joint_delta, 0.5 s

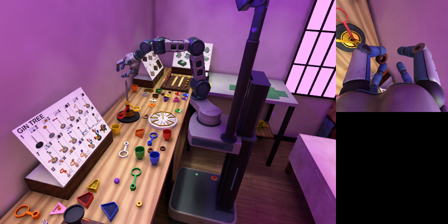R joints 57 -84 7 92 33 38 51, 657 -50 351, 70 -12 -71, 37 -78 50, 46, tips 0 -34 158, 32 0 157, 0 31 157, -34 0 158. Torso joints 593. Base. Camera 90 1104 802, 18 -84 -51, -97 -24 4

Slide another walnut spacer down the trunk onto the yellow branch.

R564441545526471449541499t500502499i500500500m500499500r502500499 B500500500
